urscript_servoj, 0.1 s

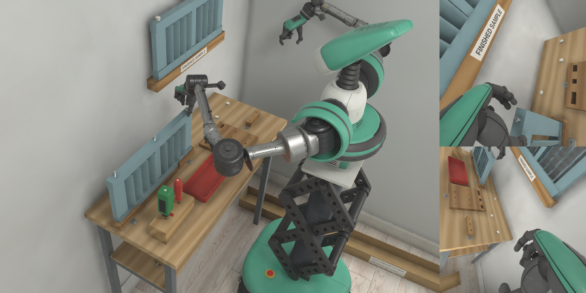R joints 86 97 -71 93 -61 77 131, 401 -479 317, 0 0 -100, 70 71 0, 41, tips 16 9 116, 15 85 118, 6 43 74, -9 40 66, -21 39 59. L joints 77 49 -66 97 75 -65 -2, 564 153 263, 11 9 -99, -71 71 -1, 55, tips 15 -12 124, 24 -82 125, 6 -82 125, -10 -40 66, -22 -40 59. Torso joints 328. Base. Camera -174 1272 1291, 34 -65 -68, -86 -50 6
servoj([1.4976, 1.6845, -1.2344, 1.6195, -1.0660, 1.3494, 2.2825]) # right
rq_move(147) # right
set_thumb([0.016, 0.009, 0.116]) # right
set_index([0.015, 0.085, 0.118]) # right
set_middle([0.006, 0.043, 0.074]) # right
set_ring([-0.009, 0.040, 0.066]) # right
set_little([-0.021, 0.039, 0.059]) # right
servoj([1.3505, 0.8569, -1.1528, 1.6912, 1.3008, -1.1399, -0.0417]) # left
rq_move(108) # left
set_thumb([0.015, -0.012, 0.124]) # left
set_index([0.024, -0.082, 0.125]) # left
set_middle([0.006, -0.082, 0.125]) # left
set_ring([-0.010, -0.040, 0.066]) # left
set_little([-0.022, -0.040, 0.059]) # left
set_torso([0.328])
set_base([0.000, 0.000, 0.0000])

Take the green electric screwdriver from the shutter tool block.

servoj([1.4983, 1.6848, -1.2335, 1.6198, -1.0659, 1.3505, 2.2831]) # right
rq_move(148) # right
set_thumb([0.015, 0.009, 0.116]) # right
set_ring([-0.009, 0.041, 0.066]) # right
servoj([1.3785, 0.8640, -1.1652, 1.6887, 1.3284, -1.1446, -0.0545]) # left
rq_move(107) # left
set_index([0.024, -0.082, 0.126]) # left
